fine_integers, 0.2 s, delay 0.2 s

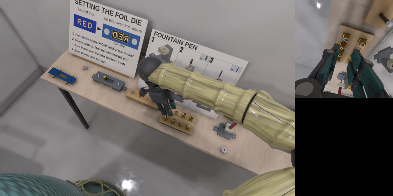R 619 -149 108, 3 -42 -91, 100 8 0, 26. Base. Camera 244 -206 801, 47 20 -86, 46 -88 5
61861,-14864,10841,18993,20515,-4233,2627,0,0,0

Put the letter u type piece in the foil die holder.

61632,-16771,7732,18982,20479,-4307,2627,3,0,-2
